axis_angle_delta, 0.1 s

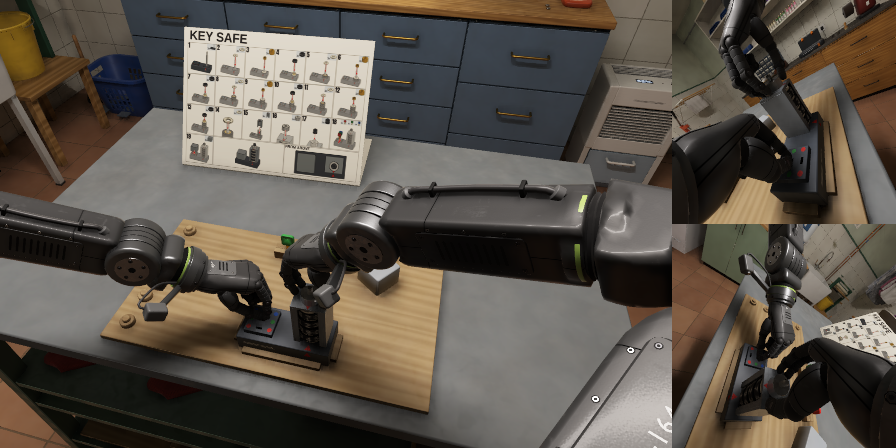R 451 -42 140, 0 -2 -100, 43 90 -1, 34, tips 13 16 104, 20 62 105, 5 63 105, -8 34 53, -18 34 48. L 452 42 58, -2 -32 -95, -48 84 -27, 0, tips 12 -40 101, 14 -48 105, 5 -37 58, -8 -34 51, -18 -34 46. Base. Camera 82 -174 638, 70 18 -69, 24 -97 -1

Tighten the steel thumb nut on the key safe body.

right position: 0.2 -0.2 -0.1; rotation: 0.02 0.00 1.00 29.5; gripper: 3.4; thumb: 0.0 0.0 0.0; index: 0.0 0.0 0.0; middle: 0.0 0.0 0.0; ring: 0.0 0.0 0.1; little: 0.0 0.0 0.1
left position: 0.0 0.0 -0.6; rotation: 0.71 0.70 -0.03 0.5; thumb: 0.1 0.1 0.1; index: 0.1 0.7 -0.2; middle: 0.0 0.0 0.0; ring: 0.0 -0.1 -0.1; little: 0.0 0.0 0.0
base: 0.0 0.0 0.0
